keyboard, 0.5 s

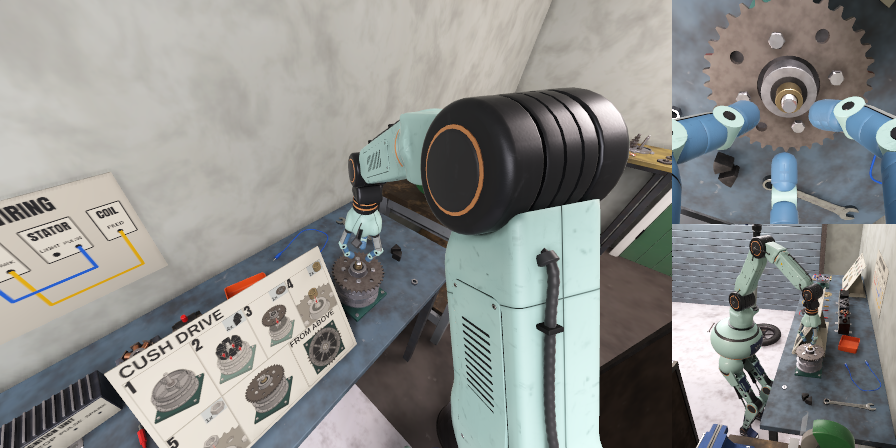R 70 493 493, 0 100 1, -70 -1 71, 36, tips 0 -26 147, 23 13 147, -22 13 147. Base. Camera 1534, 0 62 78, 100 0 0

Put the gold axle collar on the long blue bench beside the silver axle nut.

> a4 f7 e1
